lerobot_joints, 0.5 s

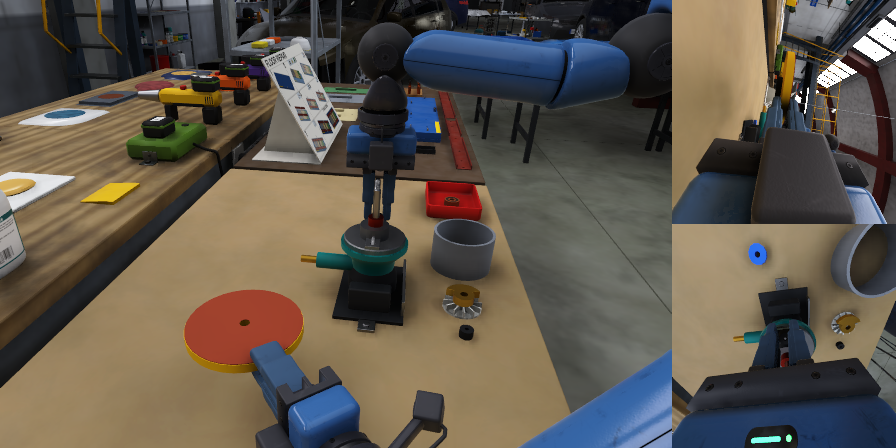R joints -15 16 79 0 -96 -93, 522 -97 122, 0 0 -100, -95 -31 0, 17. L joints 29 9 39 107 -72 -45, 523 230 95, 80 -59 0, 0 0 100, 10. Torso joints 845. Base. Camera 336 523 416, 34 -83 -44, -92 -39 1
{"right_j1.pos": -15.0, "right_j2.pos": 16.4, "right_j3.pos": 79.1, "right_j4.pos": 0.0, "right_j5.pos": -95.6, "right_j6.pos": -92.8, "right_grip.pos": 18, "left_j1.pos": 29.1, "left_j2.pos": 8.7, "left_j3.pos": 38.9, "left_j4.pos": 107.1, "left_j5.pos": -72.3, "left_j6.pos": -45.0, "left_grip.pos": 11, "t1.pos": 845.0, "forward.pos": 0.0, "left.pos": 0.0, "turn_left.pos": 0.0}

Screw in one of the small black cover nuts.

{"right_j1.pos": -15.4, "right_j2.pos": 15.1, "right_j3.pos": 80.9, "right_j4.pos": -0.1, "right_j5.pos": -95.9, "right_j6.pos": -46.3, "right_grip.pos": 34, "left_j1.pos": 29.1, "left_j2.pos": 8.7, "left_j3.pos": 38.9, "left_j4.pos": 107.3, "left_j5.pos": -72.4, "left_j6.pos": -45.1, "left_grip.pos": 0, "t1.pos": 845.1, "forward.pos": 0.0, "left.pos": 0.0, "turn_left.pos": 0.0}
